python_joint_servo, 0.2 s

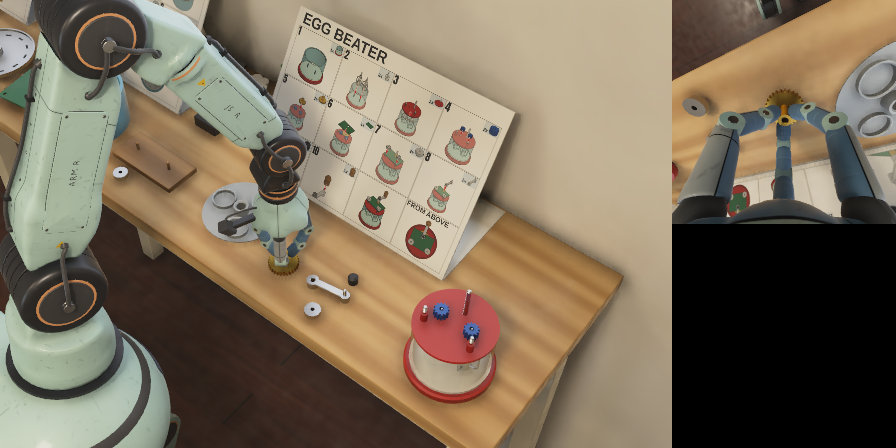R joints 20 7 134 6 30 -64, 295 -116 30, 0 0 -100, 79 62 0, 10, tips 0 -13 146, 12 7 146, -11 6 146. Torso joints 249. Base. Camera -356 -758 1170, 50 41 -76, 63 -78 0
arm.servo_j([0.355, 0.129, 2.338, 0.109, 0.524, -1.109])
arm.gripper.move(0.010)
arm.move_thumb(0.000, -0.013, 0.146)
arm.move_index(0.012, 0.007, 0.146)
arm.move_middle(-0.011, 0.006, 0.146)
torso.move(0.249)
base.move(0.000, 0.000, 0.000)

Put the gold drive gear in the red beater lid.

arm.servo_j([0.355, 0.124, 2.337, 0.108, 0.530, -1.109])
arm.gripper.move(0.000)
arm.move_thumb(0.000, 0.002, 0.138)
arm.move_index(-0.007, -0.004, 0.134)
arm.move_middle(0.008, -0.005, 0.133)
